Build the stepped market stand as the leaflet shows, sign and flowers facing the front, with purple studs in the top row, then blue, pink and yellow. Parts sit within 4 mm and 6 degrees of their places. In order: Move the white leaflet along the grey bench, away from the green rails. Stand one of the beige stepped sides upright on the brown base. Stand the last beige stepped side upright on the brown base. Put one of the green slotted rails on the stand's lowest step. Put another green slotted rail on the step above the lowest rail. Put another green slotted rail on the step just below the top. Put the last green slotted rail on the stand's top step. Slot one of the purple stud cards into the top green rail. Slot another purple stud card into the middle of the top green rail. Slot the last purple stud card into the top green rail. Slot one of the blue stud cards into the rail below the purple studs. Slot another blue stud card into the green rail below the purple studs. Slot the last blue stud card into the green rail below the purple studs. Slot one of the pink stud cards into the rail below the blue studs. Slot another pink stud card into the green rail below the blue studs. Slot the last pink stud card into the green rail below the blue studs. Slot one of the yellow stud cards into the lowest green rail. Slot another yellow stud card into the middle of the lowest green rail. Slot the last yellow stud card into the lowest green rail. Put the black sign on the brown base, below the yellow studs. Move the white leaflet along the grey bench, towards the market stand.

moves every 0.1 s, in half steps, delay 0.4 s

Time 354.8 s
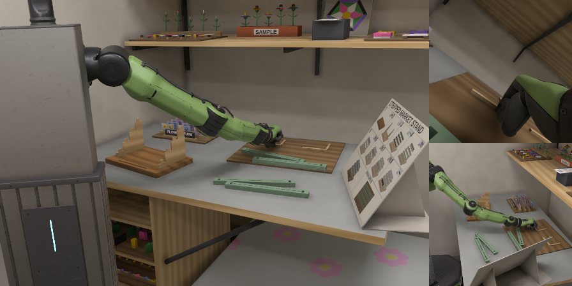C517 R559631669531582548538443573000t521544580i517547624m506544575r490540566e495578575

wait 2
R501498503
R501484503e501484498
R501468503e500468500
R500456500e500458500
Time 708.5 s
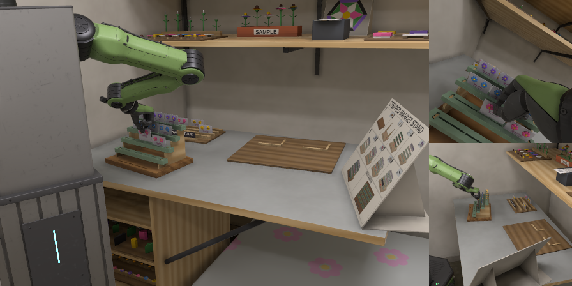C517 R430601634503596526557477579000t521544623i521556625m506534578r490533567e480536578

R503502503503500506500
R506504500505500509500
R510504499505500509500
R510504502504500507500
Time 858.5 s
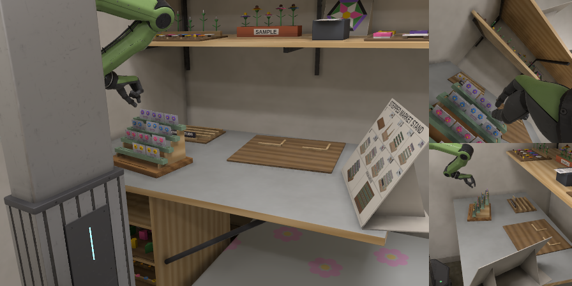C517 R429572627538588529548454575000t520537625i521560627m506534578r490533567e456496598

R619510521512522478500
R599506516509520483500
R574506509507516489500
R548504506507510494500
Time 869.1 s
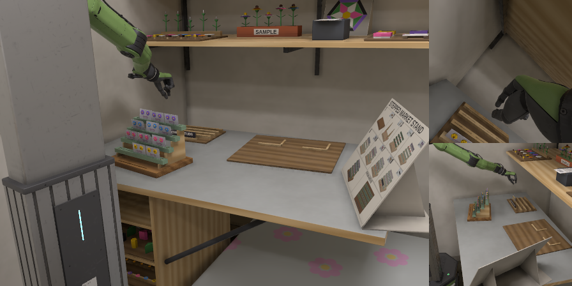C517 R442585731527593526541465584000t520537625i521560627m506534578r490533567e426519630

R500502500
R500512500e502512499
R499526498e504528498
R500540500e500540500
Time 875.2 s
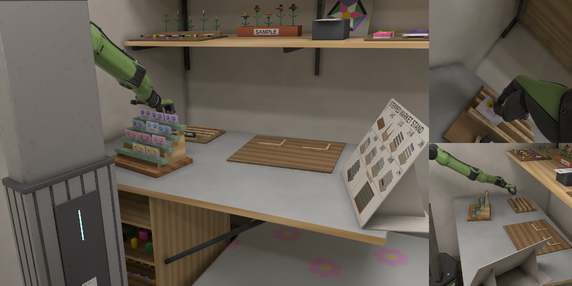C517 R441615731524594524541468585000t521547622i521558626m506534578r490533567e423548631

hold
R515486494500506494500
R532472489497512488500
R553470477494516481500
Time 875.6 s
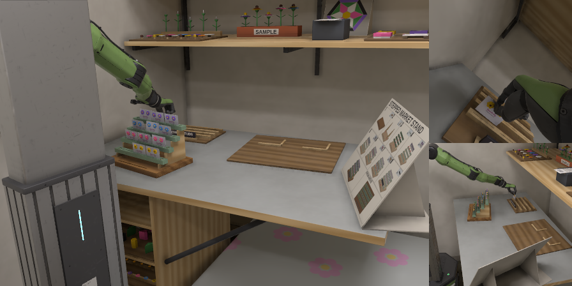C517 R441615731524594524541467585000t521547622i521558626m506534578r490533567e423547631

R571472463489522474500
R585472454485528469500
R590470447482530468500
R593468441482530468500
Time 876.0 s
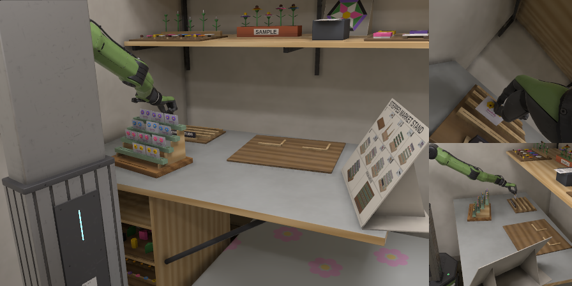C517 R447611729531592522544466583000t521547622i521558626m506534578r490533567e426546630

R591464438482530468500
R588462435480530469500
R586460431480528469500
R584456432480528469500
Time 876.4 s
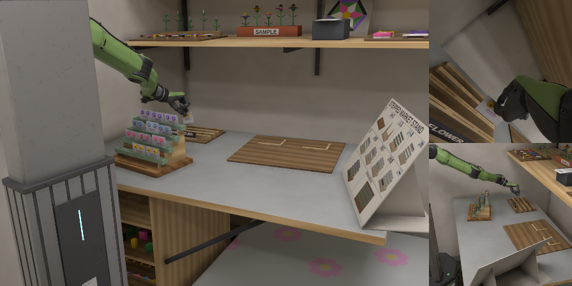C517 R466605718554584503552464577000t521547622i521558626m506534578r490533567e430542630

R582454431479526472500
R582454431479526472500
R581452429482524473500
R582450431482520473500
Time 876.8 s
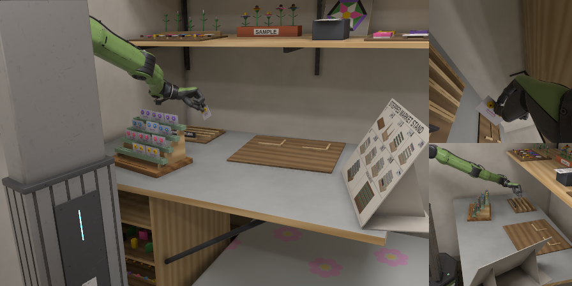C517 R486596703570568478560461570000t521547622i521558626m506534578r490533567e434539629

R582450433480516474500
R585452434481512475500
R587454433482510477500
R588454435481508480500
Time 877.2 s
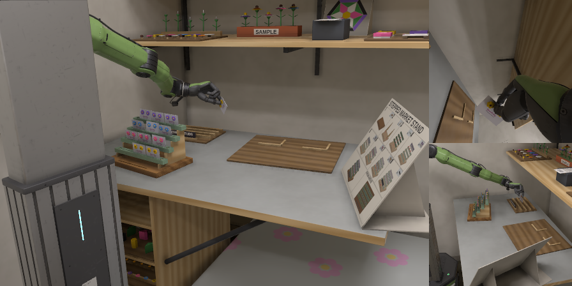C517 R505586687576548456564458564000t521547622i521558626m506534578r490533567e437537628

R584456436481504482500
R569464447483502485500
R552474459487502490500
R536484472491500493500
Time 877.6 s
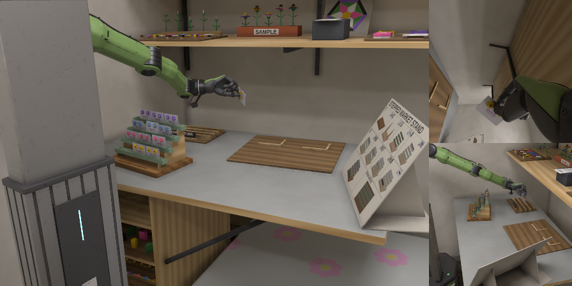C517 R524575672578526443562456565000t521547622i521558626m506534578r490533567e441535626

R522490484
R510494493
hold
hold
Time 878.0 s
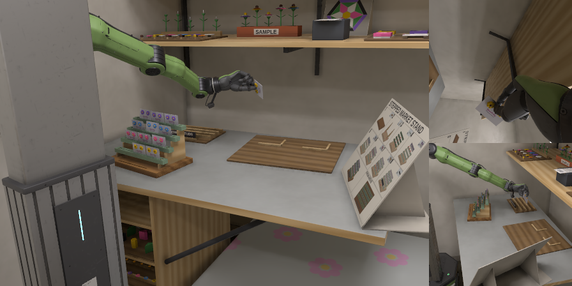C517 R538567661579512440559458569000t521547622i521558626m506534578r490533567e445534622

hold
hold
B500500501
B498500508
B496500522
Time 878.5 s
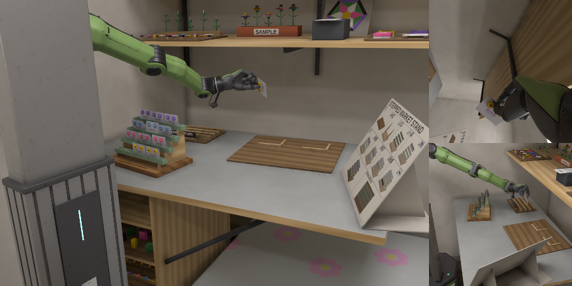C517 R540566660579511440558458569000t521547622i521558626m506534578r490533567e446534621

R498500501 B493500538
R496500501 B491500552
B489499562
R496498501499500498500 B488499568
B487499569
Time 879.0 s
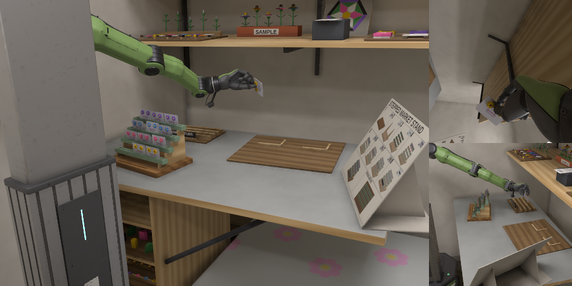C517 R535566666582511443555458572000t521547622i521558626m506534578r490533567e443534623

R500500500 B487499568
B488499563
B490499554
B493500541
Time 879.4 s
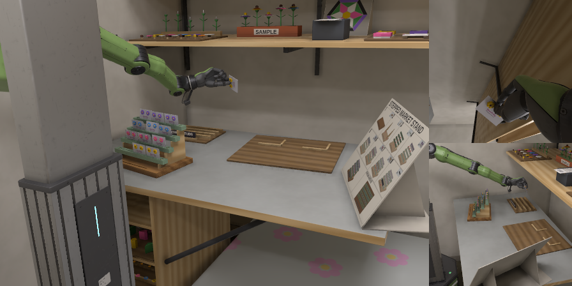C517 R508566692591510460540458581000t521547622i521558626m506534578r490533567e429534631

R502500498 B495500527
B498500512
R506500496
hold
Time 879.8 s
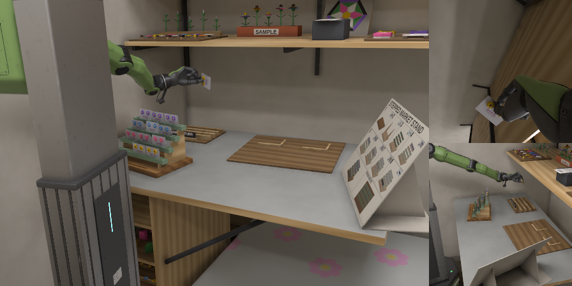C517 R480566711597510477525458587000t521547622i521558626m506534578r490533567e412535636

hold
hold
R500496498
R500484500e500484500
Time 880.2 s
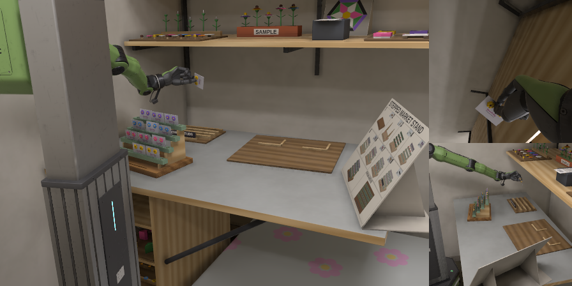C517 R475566713598510480522458588000t521547622i521558626m506534578r490533567e407535637

R500468500e500470500
R498460498e500462500
R498466498e500466500
R500482498e500484500
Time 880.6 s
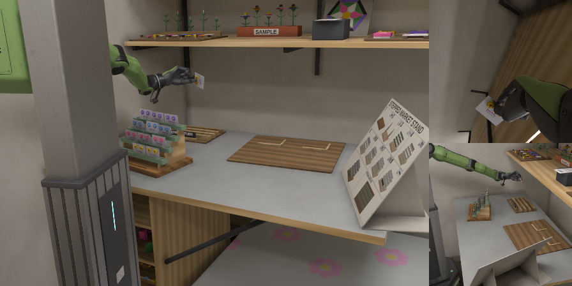C517 R475565713598510480522458588000t521547622i521558626m506534578r490533567e407535637

hold
hold
hold
hold
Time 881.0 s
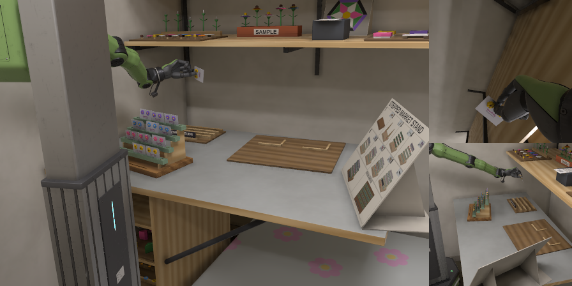C517 R475558713598510480522458588000t521547622i521558626m506534578r490533567e407527637

R478494507508496498500
R453490516516492499500
R431488520524486499500
R411488519530482502500
